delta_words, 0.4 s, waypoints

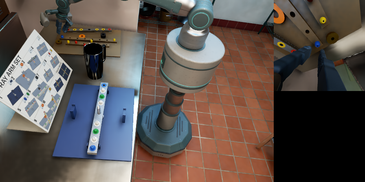R -437 817 1164, -32 94 12, -74 -17 -66, 25. Base. Camera 1777, 7 76 64, 100 -10 0

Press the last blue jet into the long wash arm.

R down 26 near 1 tipaway 0
